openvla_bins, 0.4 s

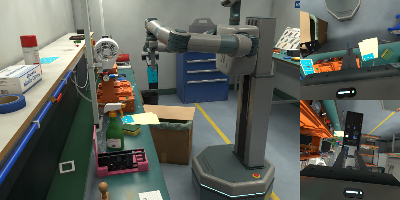R 19 -235 1915, 13 67 -73, 99 -7 11, 35. L 21 -200 1669, 4 95 32, 11 32 -94, 0. Base. Camera 632, -3 -94 -33

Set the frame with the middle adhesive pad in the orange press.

119 160 90 73 130 123 85 128 127 129 128 128 128 2 128 128 128
